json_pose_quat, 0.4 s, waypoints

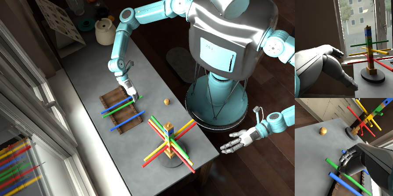R 519 -298 762, 0 0 -100, 42 91 0, 15, tips 15 32 124, 24 61 125, 7 62 126. L 527 268 895, 40 -64 -65, -87 -4 -49, 96, tips 15 12 123, 21 -106 124, 4 -106 125. Base. Camera 1021 340 2094, -35 -37 -86, -58 80 -11
{"right": {"position": [0.519, -0.298, 0.762], "rotation": [0.002, -0.215, -0.977, 0.000], "gripper": 0.015, "thumb": [0.015, 0.032, 0.124], "index": [0.024, 0.061, 0.125], "middle": [0.007, 0.062, 0.126]}, "left": {"position": [0.527, 0.268, 0.895], "rotation": [0.063, 0.591, -0.690, 0.412], "gripper": 0.096, "thumb": [0.015, 0.012, 0.123], "index": [0.021, -0.106, 0.124], "middle": [0.004, -0.106, 0.125]}, "base": [0.000, 0.000, 0.000]}

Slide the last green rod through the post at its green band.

{"right": {"position": [0.519, -0.298, 0.728], "rotation": [0.001, -0.214, -0.977, 0.000]}}
